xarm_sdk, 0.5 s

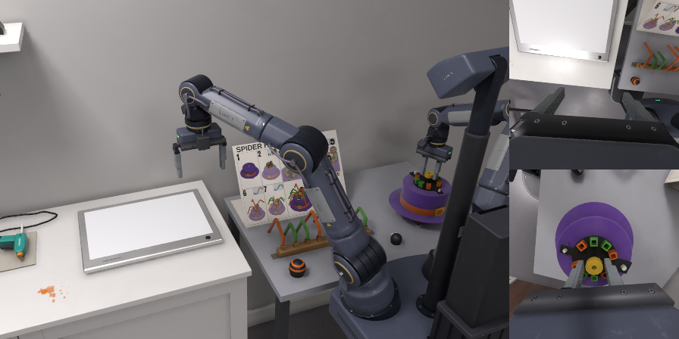R 419 -336 178, 0 0 -100, 93 37 0, 38. L 380 520 403, 0 0 -100, 0 -100 0, 110. Base. Camera -728 816 1048, 80 -33 -50, -38 -93 0
right.set_servo_cartesian([419.4, -335.9, 178.1, -179.9, -0.1, 111.6])
right.set_gripper_position(293)
left.set_servo_cartesian([380.2, 519.9, 402.8, 180.0, 0.1, 0.0])
left.set_gripper_position(850)
base.move(0.0, 0.0, 0.0)

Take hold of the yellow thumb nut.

right.set_servo_cartesian([419.7, -336.3, 178.4, -179.8, -0.2, 115.6])
right.set_gripper_position(176)
left.set_servo_cartesian([380.4, 519.8, 402.8, 180.0, 0.0, 0.0])
